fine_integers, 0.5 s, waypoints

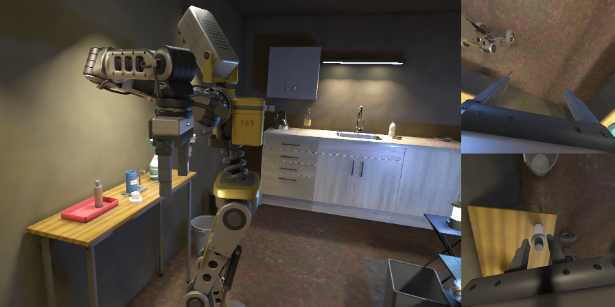R 304 -581 117, 0 0 -100, -99 -10 0, 35. L 57 571 343, 0 0 -100, 0 100 0, 110. Base. Camera -85 1093 517, 7 -97 -22, -100 -8 4
30401,-58141,11654,23325,-21008,-32,3459,5722,57139,34297,-4,-31415,0,11000,0,0,0

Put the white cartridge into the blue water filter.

30352,-58097,10769,23317,-21015,20,3391,5712,57145,34292,3,-31412,1,11000,-7,-1,-1
